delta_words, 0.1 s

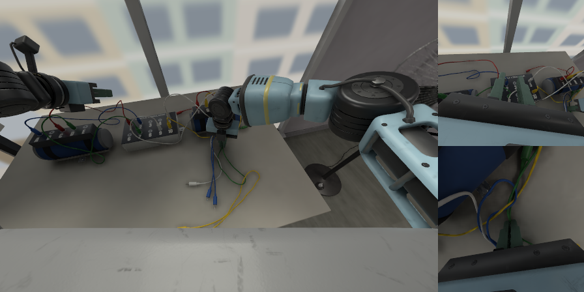R 15 483 360, 1 100 1, 98 -1 -17, 3. L -346 257 380, 7 58 81, 100 0 -9, 25. Base. Head 0 54. Camera 1304, 0 81 59, 100 0 0

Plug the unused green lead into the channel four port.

R right 20 up 9 near 21 tipaway 0 close 3 L right 0 B500500500
